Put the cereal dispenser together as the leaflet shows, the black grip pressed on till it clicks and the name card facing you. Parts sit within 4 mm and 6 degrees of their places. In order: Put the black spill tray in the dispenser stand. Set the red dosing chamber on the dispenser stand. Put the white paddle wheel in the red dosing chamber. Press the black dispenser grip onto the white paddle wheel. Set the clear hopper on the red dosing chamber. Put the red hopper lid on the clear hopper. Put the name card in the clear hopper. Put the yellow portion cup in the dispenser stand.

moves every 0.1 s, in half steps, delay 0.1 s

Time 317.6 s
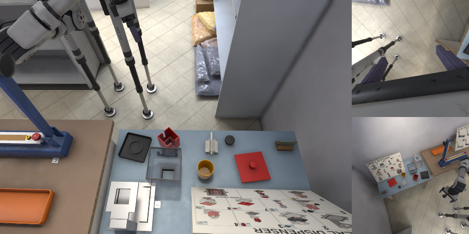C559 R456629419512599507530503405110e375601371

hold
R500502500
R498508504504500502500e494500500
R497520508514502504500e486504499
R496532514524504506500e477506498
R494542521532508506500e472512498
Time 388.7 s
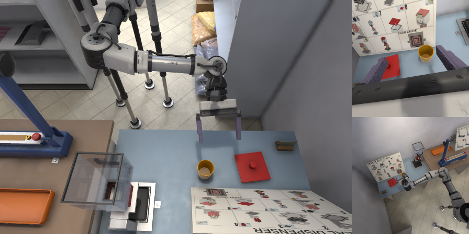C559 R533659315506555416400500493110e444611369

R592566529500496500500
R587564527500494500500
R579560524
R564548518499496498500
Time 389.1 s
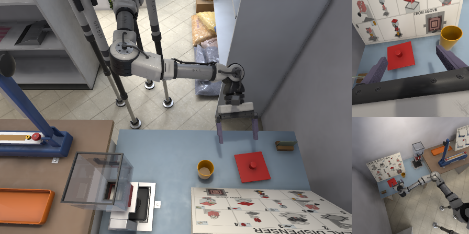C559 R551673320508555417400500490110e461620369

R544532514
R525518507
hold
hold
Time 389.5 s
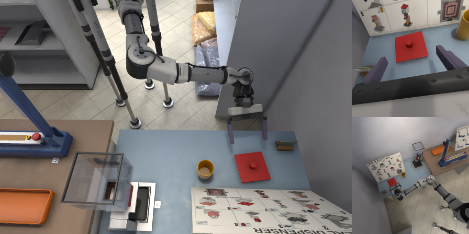C559 R560678322509554416401500489110e467623371

hold
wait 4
R499498498
hold
hold
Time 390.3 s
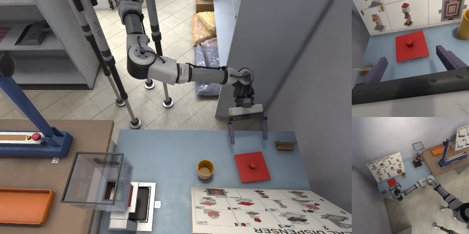C559 R559678322509554416401500489110e467623371

hold
R504506489500500500460
R506510476498500501460
R507518459498498501460
R509522450500498500500
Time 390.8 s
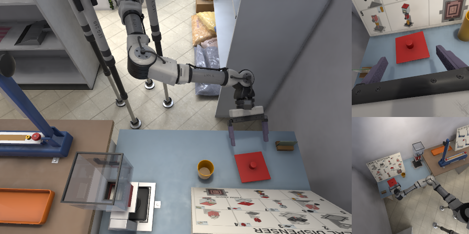C559 R560680319509554416401500489110e468624371

R508528440
R510532438500500500460
R507536441500500500468
R506534452
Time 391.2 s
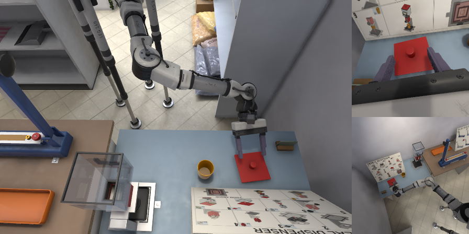C559 R562685306509554416401500489059e473628373

R503530470
R502526487
R500516497
hold
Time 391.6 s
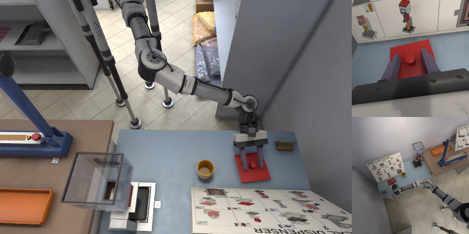C559 R563691301510554416401500489048e475631374

hold
R500500500
hold
R500500500500500500460
R500500500500500500460
R500500500500500500460
hold
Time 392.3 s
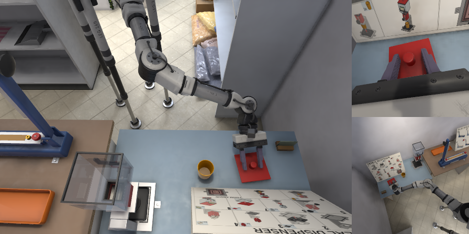C559 R563691301510554416401500489043e475631374

R500500500500500500460
R500500500500500500472
hold
hold
R500494500e499488498
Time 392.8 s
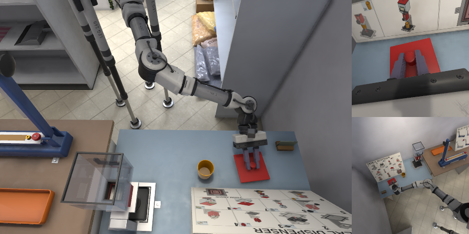C559 R563691301510554416401500489022e475631374

R500480500
R492458499
R475436498500502500500
R454420495
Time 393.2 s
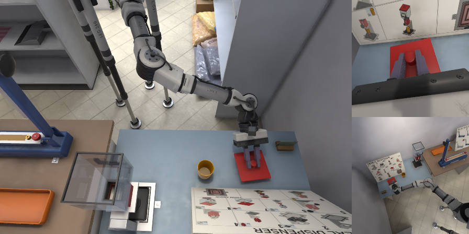C559 R560684301509554416401500489022e472626372

R434414494500502500500
R418416495500504500500
R411418496e412442487
R410420497501504502500
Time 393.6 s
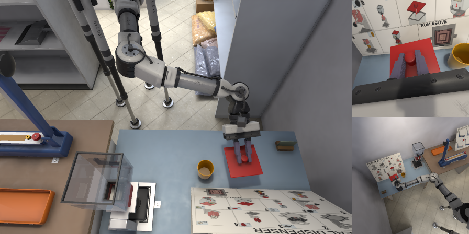C559 R545668300508554416400500491022e455616369

R408420495501504502500
R410420497500504500500
R410418497498504501500
R408420498500504500500
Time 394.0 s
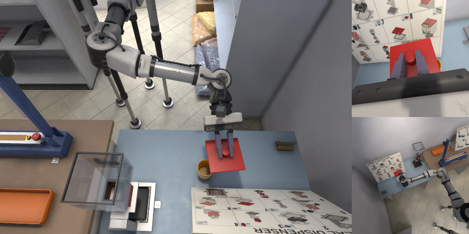C559 R527652300505554416400499493022e437605370

R408420498500504500500
R406420499500506500500e419444529
R408420501
R408420504498504501500
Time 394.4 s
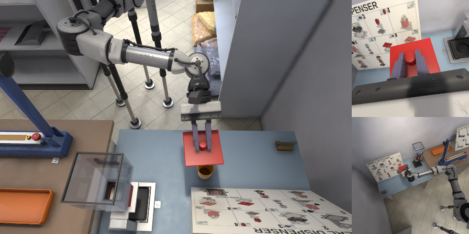C559 R508636301503554416400499496022e421595375

R409420505500504500500
R409420505500506500500
R407420507
R407422507500504503500
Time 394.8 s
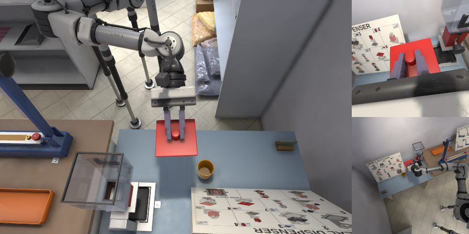C559 R490621302500554416400499499022e406587384

R407422507500504503500
R406424502498506501500
R404426496500506500500e446492547
R404432488500506500500e452512537
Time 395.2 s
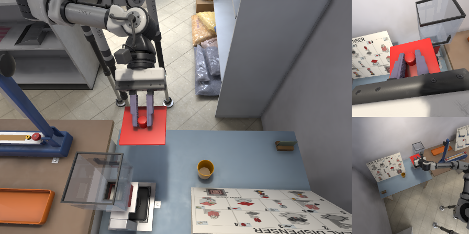C559 R471605303497554416400498502022e394582395

R411440480500506500500
R426456477
R450470480498504501500
R473484487
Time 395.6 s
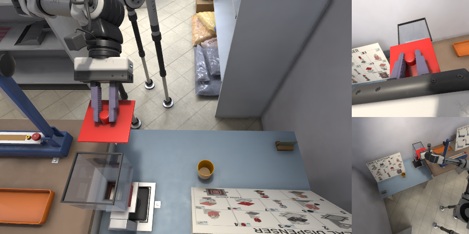C559 R456596299494555417400497505022e388583400

hold
hold
hold
hold
R501502489
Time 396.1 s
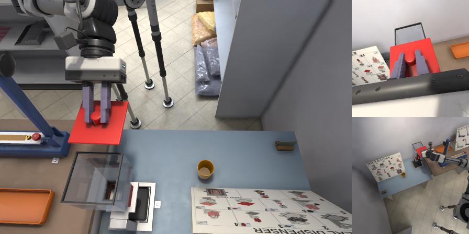C559 R455595298494554416400497506022e388583400

R499502474
R498502452
R497502436
R498504422502500499500
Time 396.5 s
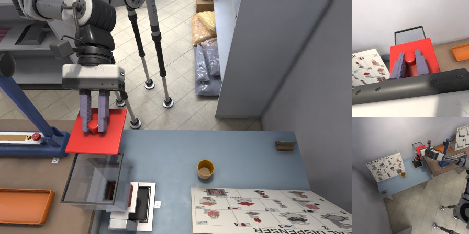C559 R455595290494555417400497506022e391584396

R497506418
R497506420e541506464
R496506432
R497512454
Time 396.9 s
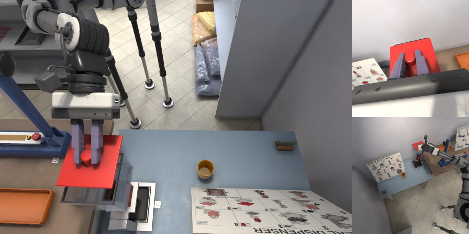C559 R454596274494555417400498506022e399586389

R499524474
R499530490
R500530497
R500518500
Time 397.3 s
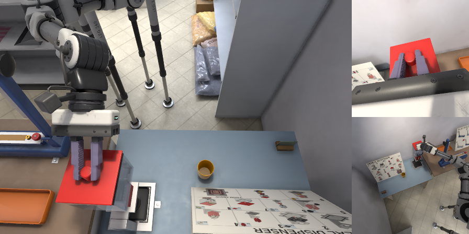C559 R454601271494555417400498506022e400589387

hold
R500504500
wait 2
R500504500501500502540
R500504500501500502540
R500504500501500502540
R500504500501500502540
R500504500501500502540
R500504500501500502540
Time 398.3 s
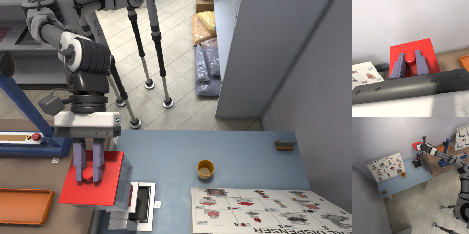C559 R454602271494555417400498506022e400590387

R500504500501500502540
R500502500501500502540
R500502500500500500537
hold
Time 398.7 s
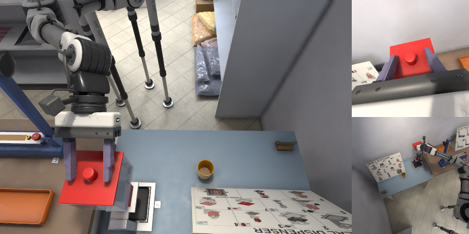C559 R454602271494555417400498506062e400590387

hold
hold
hold
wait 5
R501498504
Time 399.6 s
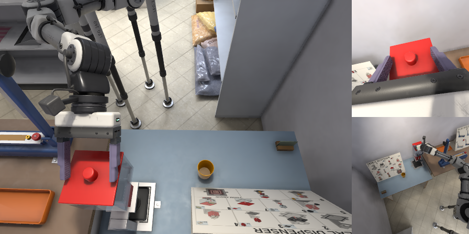C559 R454602271494555417400498506086e400590387

R502492514
R502480530
R507470547
R522472555
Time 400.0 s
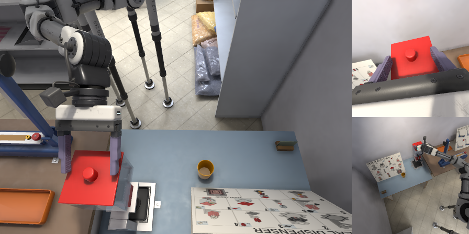C559 R455599276494555417400498506086e398588389

R543490552e498478510
R565512547503500500500e513484497
R585528548e525490486
R597538548e534500475
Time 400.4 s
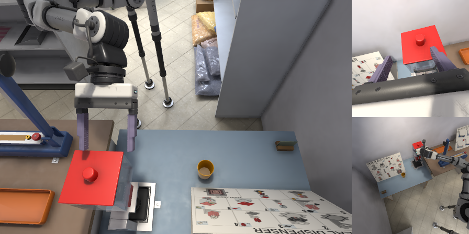C559 R466600287494555417400498506086e399585389

R600544545502500499500e543502470
R601546542
R599548543
R602546544502498499500
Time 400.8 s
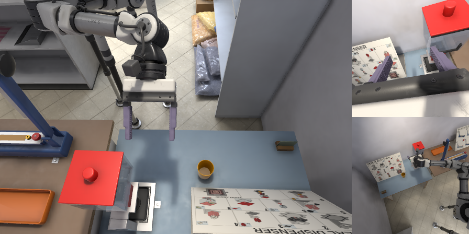C559 R486609296494555417400498506086e409586383

R601548542
R601548542e570508468
R598550542501500502500e574508470
R598550542e578512471
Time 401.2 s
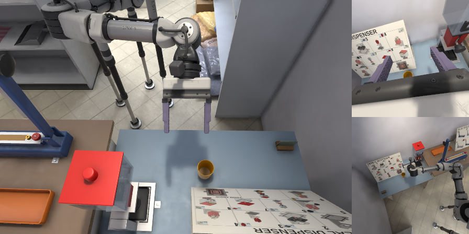C559 R506619304495556417400498505086e422588376

R598550542e583518473
R598552542502500499500e585524476
R598552542e586524480
R597554540502498499500e587526485
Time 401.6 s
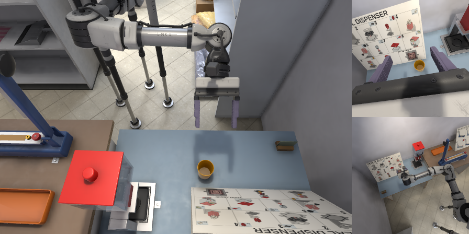C559 R526629312495556417400499505086e440592371

R595556542
R594558540
R594558540503500500500
R592560539
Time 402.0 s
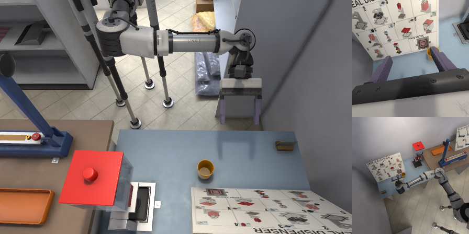C559 R545640320496556418400499505086e458599370

R592562539
R592564539500498500500e591538516
R591564537e592532523
R591564537
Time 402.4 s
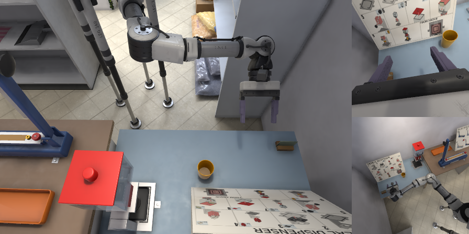C559 R564652327496557418400499504086e477606373

R591564534
R593562533502498499500
R593562533
R590558530
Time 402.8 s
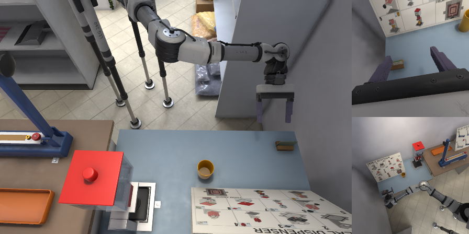C559 R583665334497557418400500504086e496615381

R585554527
R568542520
R547528514500498500500
R527516506
